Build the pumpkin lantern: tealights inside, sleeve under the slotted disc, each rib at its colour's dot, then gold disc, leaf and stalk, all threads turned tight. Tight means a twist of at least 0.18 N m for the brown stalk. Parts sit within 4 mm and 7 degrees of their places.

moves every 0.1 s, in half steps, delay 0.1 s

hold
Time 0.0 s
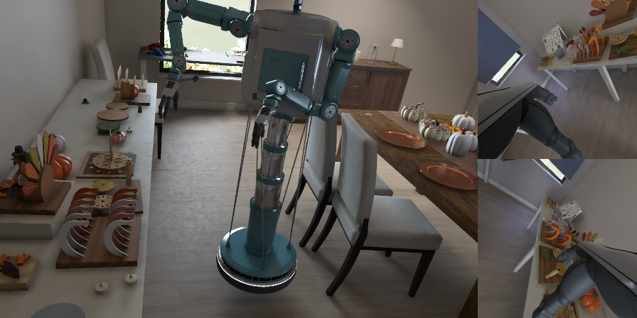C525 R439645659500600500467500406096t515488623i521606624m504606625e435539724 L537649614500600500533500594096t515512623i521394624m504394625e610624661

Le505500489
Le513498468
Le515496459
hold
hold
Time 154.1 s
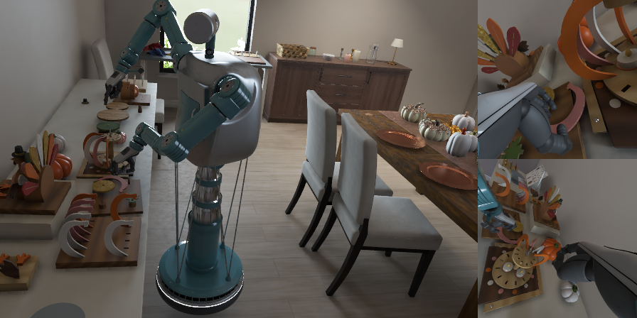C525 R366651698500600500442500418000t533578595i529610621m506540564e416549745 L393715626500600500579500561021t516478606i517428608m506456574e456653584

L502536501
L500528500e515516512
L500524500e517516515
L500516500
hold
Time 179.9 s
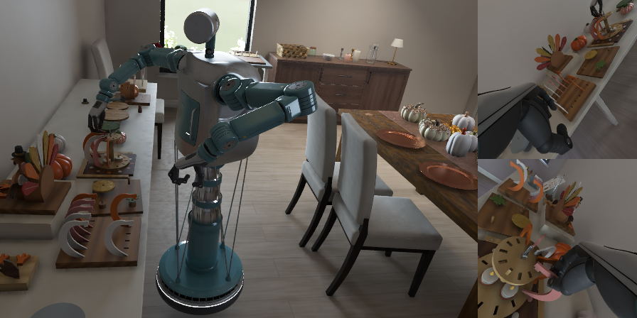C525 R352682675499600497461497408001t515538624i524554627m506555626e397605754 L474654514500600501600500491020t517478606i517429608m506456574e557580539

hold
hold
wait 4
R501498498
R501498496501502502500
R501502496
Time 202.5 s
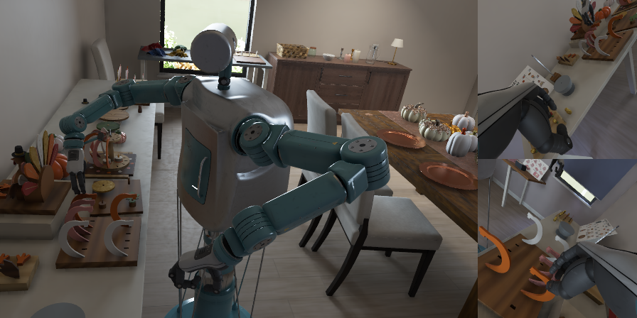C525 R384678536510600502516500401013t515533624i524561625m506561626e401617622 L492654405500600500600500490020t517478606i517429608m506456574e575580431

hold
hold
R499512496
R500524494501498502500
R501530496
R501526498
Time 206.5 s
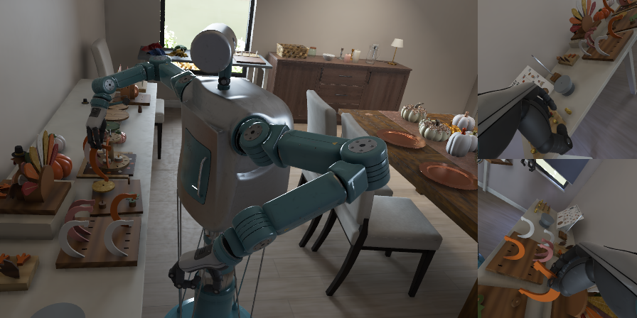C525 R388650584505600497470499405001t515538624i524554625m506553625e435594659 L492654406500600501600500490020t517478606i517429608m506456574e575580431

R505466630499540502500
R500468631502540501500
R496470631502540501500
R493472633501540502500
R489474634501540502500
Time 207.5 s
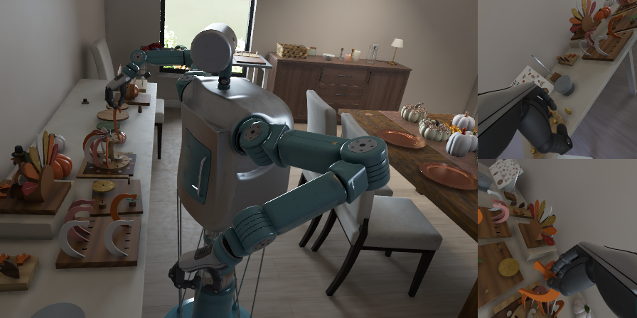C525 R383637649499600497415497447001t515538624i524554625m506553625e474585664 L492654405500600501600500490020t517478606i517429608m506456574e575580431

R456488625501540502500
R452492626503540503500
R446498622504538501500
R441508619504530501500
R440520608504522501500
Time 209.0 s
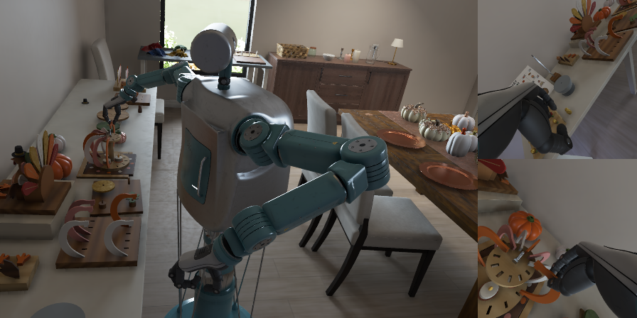C525 R365677687496600500401496483001t515538624i524554625m506553625e449603663 L492654406500600501600500490020t517478606i517429608m506456574e575580431

hold
hold
hold
hold
hold
R503502497499494502500
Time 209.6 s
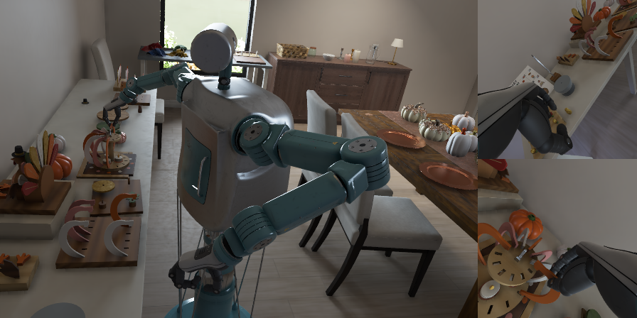C525 R365678687496600500401496483001t515538624i524554625m506553625e448604663 L492654405500600500600500490020t517478606i517429608m506456574e575580431

R506504493498490506500
R505504495499492504500
R502506499499496502500
R500508500
R500510500
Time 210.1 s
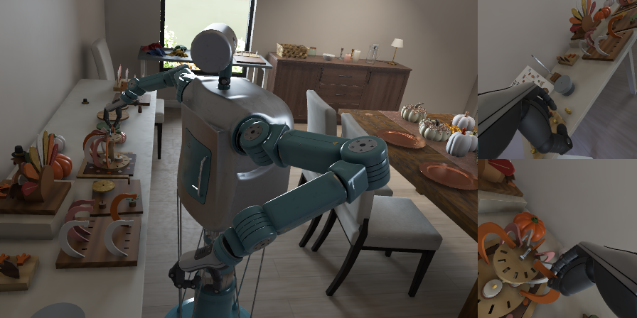C525 R366679686494600499403494478001t515538624i524554625m506553625e450606663 L492654405500600500600500490020t517478606i517429608m506456574e575580431

R500508500
hold
Rt499509497
hold
hold
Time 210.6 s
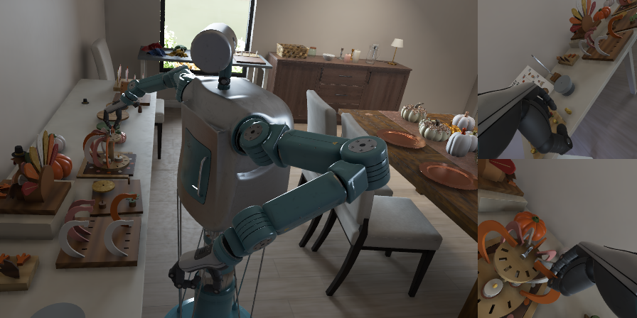C525 R366680686494600499403494478001t515538624i524554625m506553625e449606663 L492654405500600500600500490020t517478606i517429608m506456574e575580431

R500502500
R500504500498500499500
R500506500
R500510500
R500512500
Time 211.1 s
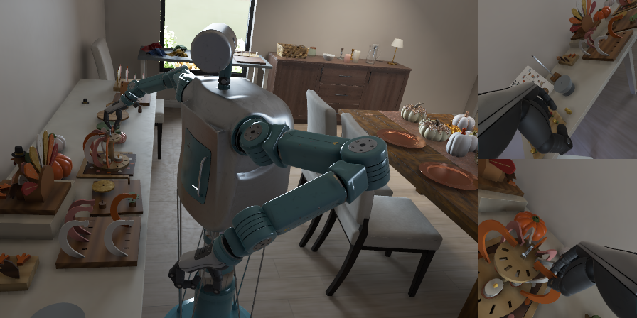C525 R366681686494600498403494478001t515538624i524554625m506553625e449607663 L492654405500600500600500490020t517478606i517429608m506456574e575580431

R500512500
hold
hold
R500500500
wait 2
Rt500504499i500498499m500497499
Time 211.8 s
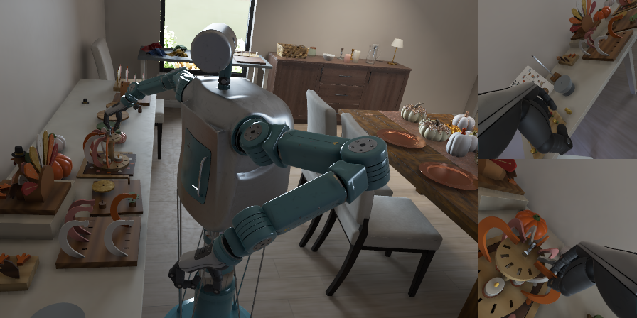C525 R366683686494600498403494478001t515538624i524554625m506553625e448608663 L492654405500600500600500490020t517478606i517429608m506456574e575580431

R500498500t501500500i500500501m500499500
R500496500t500499500i500501500m500501500
Rt500499500i500502500m500502500
R500498500t500498499i500502499m500503499
R500494500t500498500i500503500m500503500
R500476500t500497500i500505500m500505500
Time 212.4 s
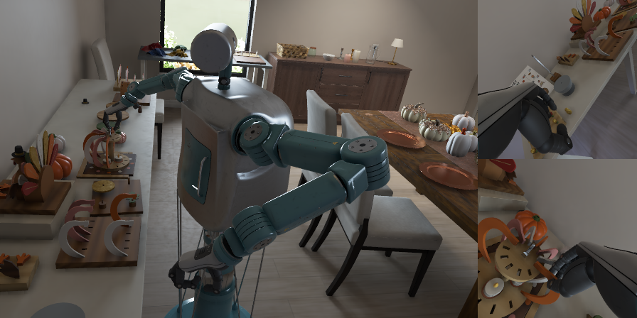C525 R366682686494600498403494478007t515535624i524557625m506556625e448608663 L492654405500600500600500490020t517478606i517429608m506456574e575580431

R500450500t500498500i500504500
R501418496t500499500
R503396488500498500500
R506398460500494500500
R509414428500488500500
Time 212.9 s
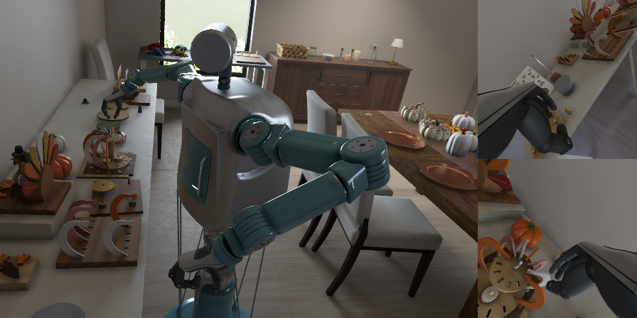C525 R367662683494600499403494476012t515533624i524561625m506560625e455597665 L492654406500600500600500490020t517478606i517429608m506456574e575580431

R512434402498480499500
R514450388499472498500
R514464379497468497500
R515474376497464497500
R517482376497462497500
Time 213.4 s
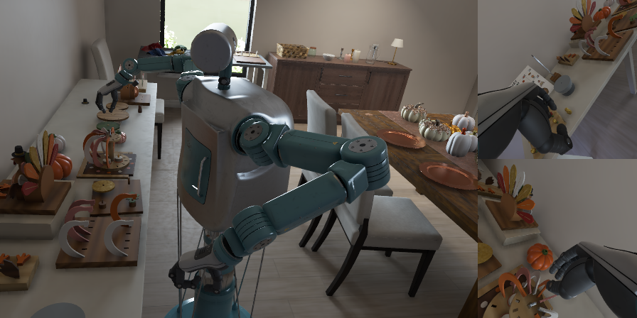C525 R370649654496600497412495454012t515533624i524561625m506560625e462590665 L492654405500600500600500490020t517478606i517429608m506456574e575580431

R517486376499462498500
R515490374497464497500
R516494372497464497500
R516498372499464498500
R517500374499462498500
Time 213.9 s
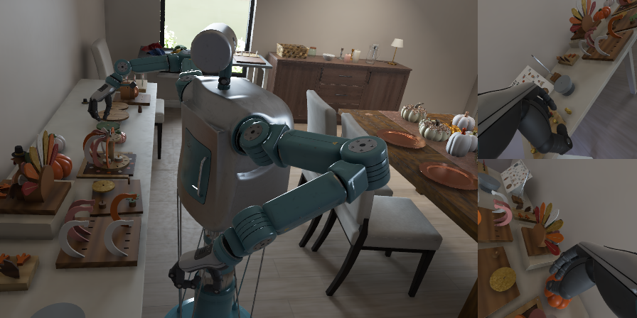C525 R374647621500600495431497427012t515533624i524561625m506560625e455589664 L492654405500600500600500490020t517478606i517429608m506456574e575580431

R515504374499462498500
R515506374499464498500
R515510374499464496500
R517512374499464496500
R517514374499464498500
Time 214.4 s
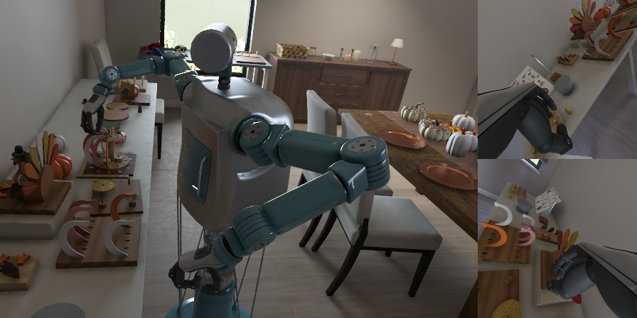C525 R378649585505600496462498408012t515533624i524561625m506560625e437593659 L492654405500600500600500490020t517478606i517429608m506456574e575580431

R517518374501464498500
R515522376501464498500
R515524376501464498500
R517530376501464498500
R516534378501464498500e418542404
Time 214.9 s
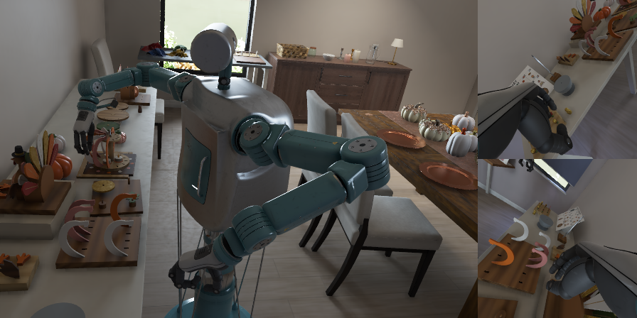C525 R381655556507600499491499400012t515533624i524561625m506560625e412605642 L492654406500600500600500490020t517478606i517429608m506456574e575580431

R515544382501466498500e428536398
R514552386501470498500
R515568398501476498500
R512578416500484500500
R507574450
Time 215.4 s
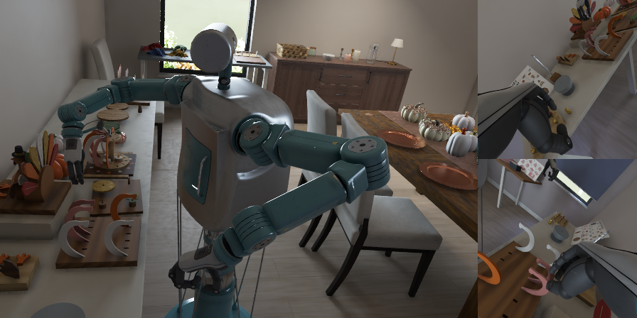C525 R385670528510600502515501401012t515533624i524561625m506560625e398615617 L492654405500600500600500490020t517478606i517429608m506456574e575580430

R503558480498498501500
R501532498
hold
R500502500500500500500
R500500500
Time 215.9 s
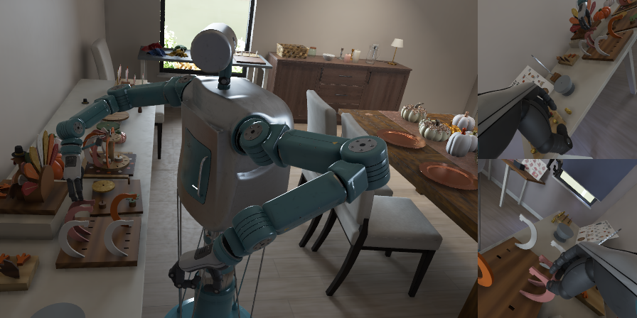C525 R385678525509600501516500401012t515533624i524561625m506560625e398619614 L492654405500600500600500490020t517478606i517429608m506456574e575580431

hold
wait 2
R500512500
R500524500
R500528500
R498524499501500502500
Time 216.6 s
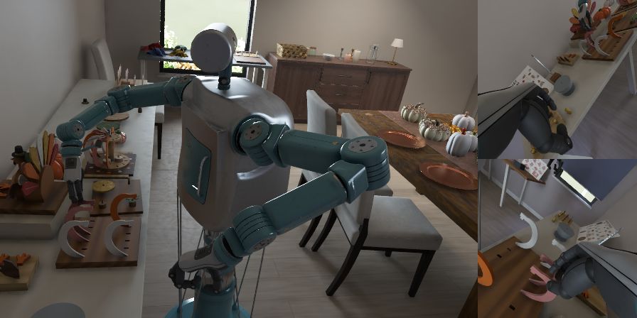C525 R385681525509600501516500401012t515533624i524561625m506560625e398621614 L492654405500600500600500490020t517478606i517429608m506456574e575580430

R500516500
hold
hold
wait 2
Rt500504500i500495500m500495500
hold
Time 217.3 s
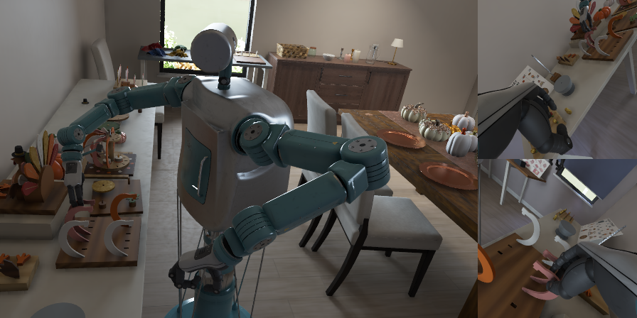C525 R385684525508600502516501401011t515534624i524560626m506559625e399622613 L492654405500600500600500490020t517478606i517429608m506456574e575580430

Rt500504500i500494500m500495500
Rt500504500i500494500m500495500
Ri500494500m500495500
Rt500502499i499499499m500499499
Rt501507497i499498498m500499498
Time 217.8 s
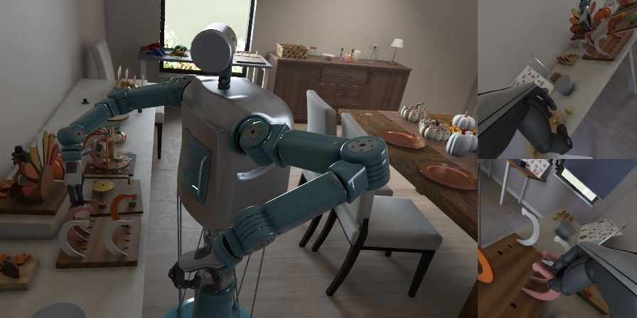C525 R385684525508600502516501401002t515536624i524553626m506554626e399622613 L492654405500600500600500490020t517478606i517429608m506456574e575580430

Rt501511496i498497498m500497497
R500496500i499496498
R498488499i499495498m500495498
R498484499
hold
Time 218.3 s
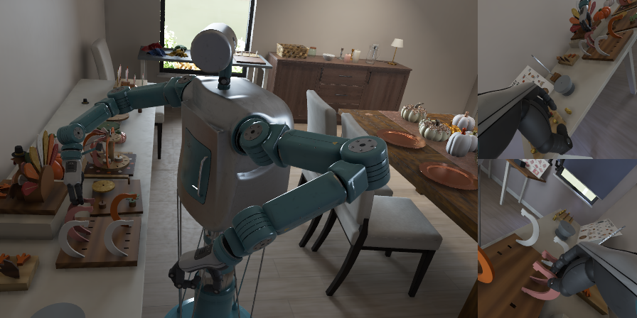C525 R385682525508600502516501401001t515538624i524554625m507554625e398621613 L492654405500600500600500490020t517478606i517429608m506456574e575580431

hold
hold
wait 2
R499478504e496484507
R499456512500502500500e497474518
R505440545500506500500e509466550
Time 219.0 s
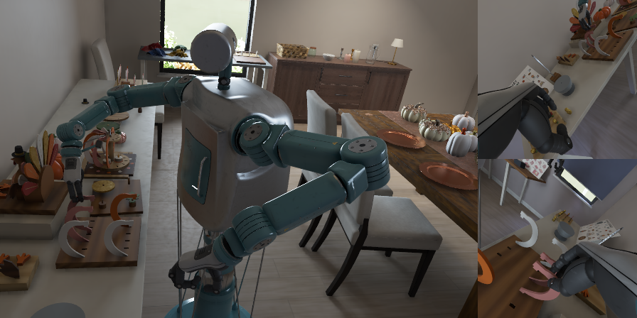C525 R385676527508600502515501401001t515538624i524554625m507554625e398618615 L492654405500600501600500490020t517478606i517429608m506456574e575580431

R515438576498512499500e527460584
R520444605498524499500
R521450615500536500500
R522456620500544500500
R521460622499548502500
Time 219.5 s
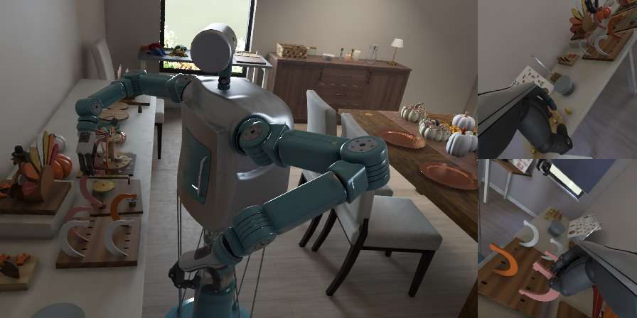C525 R390663552507600499491500400001t515538624i524554625m507554625e412606642 L492654406500600501600500490020t517478606i517429608m506456574e575580431

R521462624499548502500
R518464625499550502500
R516468624500550500500e635436567
R514468626502550501500e642444550
R509468627502550501500
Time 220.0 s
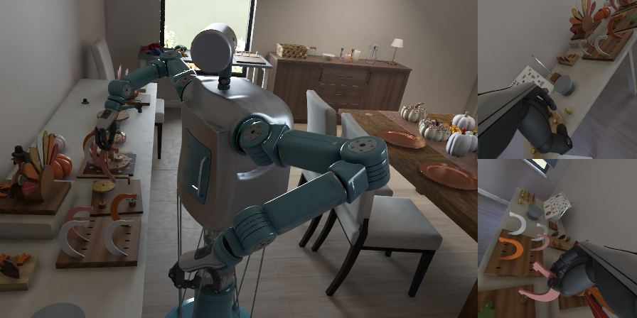C525 R395654584504600496449498414001t515538624i524554625m507554625e446589662 L492654405500600501600500490020t517478606i517429608m506456574e575580431

R509470629502550501500
R505472628501550502500
R501474629501550502500
R497476628501550502500e596484489
R492476628502550501500e578490488
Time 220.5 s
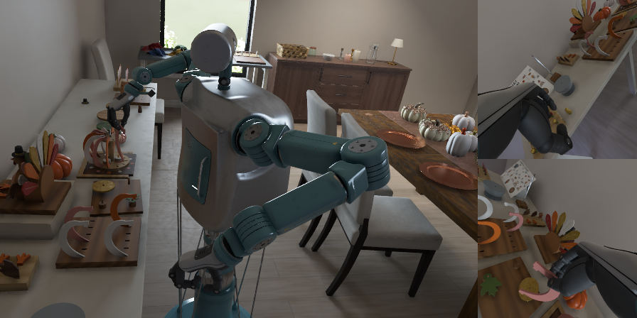C525 R396647617500600495416497446001t515538624i524554625m507554625e478580663 L492654405500600501600500490020t517478606i517429608m506456574e575580431

R489478627502550501500e556488486
R485480626504552501500e537484487
R480482627504552501500e519482491
R475484626504550501500
R468488626504550501500
